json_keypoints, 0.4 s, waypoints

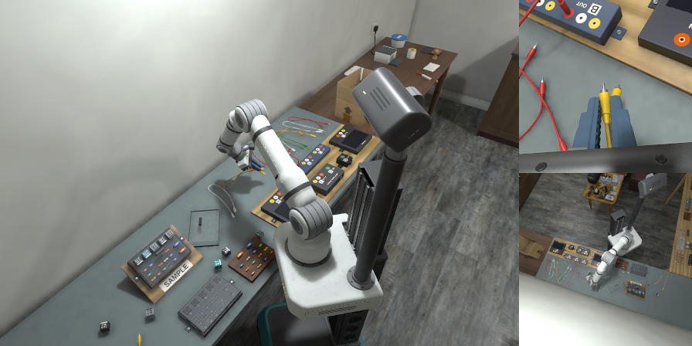R 151 -553 114, -63 -3 -77, 20 96 -20, 9. Base. Camera 314 731 1279, -9 -73 -68, -99 16 -4
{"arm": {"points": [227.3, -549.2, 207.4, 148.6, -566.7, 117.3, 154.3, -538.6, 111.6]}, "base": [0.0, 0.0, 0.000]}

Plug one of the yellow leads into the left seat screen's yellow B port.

{"arm": {"points": [239.3, -592.7, 155.9, 152.4, -577.8, 73.9, 159.5, -559.2, 72.2]}, "base": [-0.3, 0.0, 0.000]}
